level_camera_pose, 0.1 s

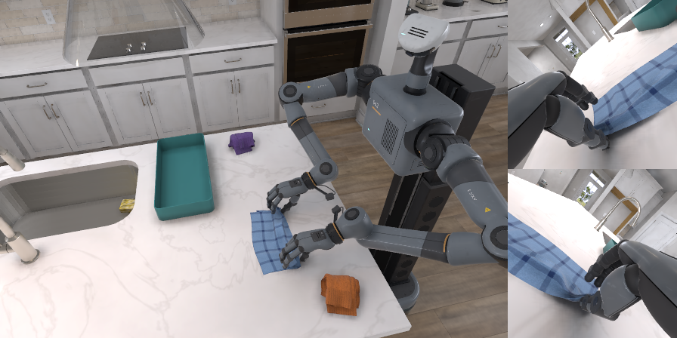R 47 865 769, -41 91 -8, -89 -41 -19, 25, tips 17 28 124, 25 68 126, 6 70 125, -14 68 122. L 87 868 573, -40 91 -10, 89 41 18, 56, tips 16 -15 127, 27 -87 128, 6 -89 129, -16 -90 125. Base. Camera 899, -3 66 75, 100 5 0
R512716442459591492411459481025t500500500i500500500m500500500r500500500 L522717393460591490589541518056t500500500i500500500m500500500r500500500 B500500500

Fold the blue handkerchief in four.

R512716442459591492411459481049t500487500i501511499m500510499r499509499 L522718393461591490590540518096t501533493i502480495m500482496r498483496
